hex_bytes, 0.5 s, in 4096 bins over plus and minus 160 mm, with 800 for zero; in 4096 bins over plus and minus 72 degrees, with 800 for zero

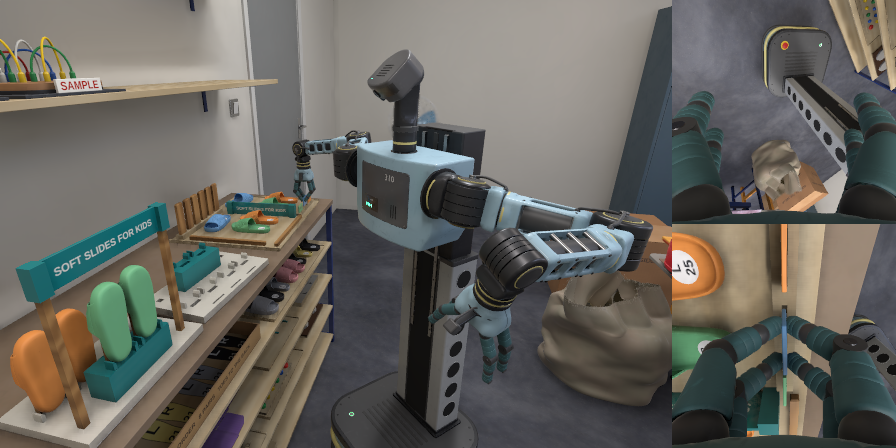R -148 536 1688, 0 100 0, 98 1 -21, 0, tips 19 -7 131, 19 7 131, -19 8 130, -19 -6 131. L 225 456 580, -8 92 38, -54 -36 76, 112, tips 19 66 131, 19 -66 131, -19 -66 131, -19 66 131. Base. Camera 594, -1 37 93, 100 2 0

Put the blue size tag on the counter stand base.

3D67F1519800800800FFF800800800800800800800800800800800800800800800800800800000800800800800800800800800800800800800800800800
